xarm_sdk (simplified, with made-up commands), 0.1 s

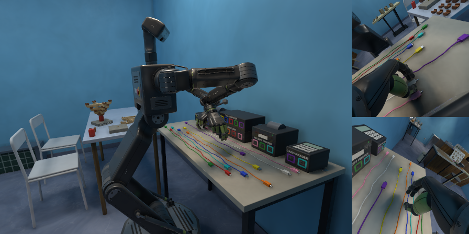R 316 -216 96, 10 -9 -99, -19 -98 7, 23, tips 15 28 124, 24 66 125, 6 66 125, -10 40 66, -21 39 59. L 441 210 23, 6 14 -99, 99 -11 4, 18, tips 15 -31 124, 23 -64 126, 6 -64 125, -10 -40 66, -22 -39 60. Base. Camera -249 -988 444, 36 90 -24, 92 -38 -5
right.set_servo_cartesian([315.7, -215.8, 95.8, 175.9, -6.4, -10.3])
right.set_gripper_position(203)
right.move_thumb(15.0, 28.3, 124.5)
right.move_index(23.7, 66.2, 125.4)
right.move_middle(6.0, 66.2, 125.4)
right.move_ring(-10.2, 40.0, 65.6)
right.move_little(-21.0, 39.0, 59.4)
left.set_servo_cartesian([441.4, 210.5, 22.8, 177.5, -8.2, 84.2])
left.set_gripper_position(156)
left.move_thumb(15.1, -31.3, 124.0)
left.move_index(23.4, -63.7, 125.5)
left.move_middle(6.2, -63.9, 125.1)
left.move_ring(-9.8, -40.2, 65.6)
left.move_little(-21.5, -39.2, 59.5)
base.move(0.0, 0.0, 0.0)

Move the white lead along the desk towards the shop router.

right.set_servo_cartesian([315.6, -215.7, 95.9, 175.8, -6.5, -10.3])
right.move_thumb(15.0, 28.0, 124.5)
right.move_index(23.6, 65.8, 124.6)
right.move_middle(5.9, 66.2, 125.4)
right.move_ring(-10.3, 40.1, 65.5)
right.move_little(-20.6, 39.0, 59.2)
left.set_servo_cartesian([441.5, 210.4, 20.1, 177.5, -8.2, 84.3])
left.set_gripper_position(186)
left.move_thumb(15.2, -28.7, 124.7)
left.move_index(23.4, -64.7, 125.1)
left.move_middle(6.4, -65.2, 125.5)
left.move_ring(-9.9, -40.1, 66.6)
left.move_little(-21.5, -39.7, 59.3)
base.move(-0.2, 0.1, 0.0)
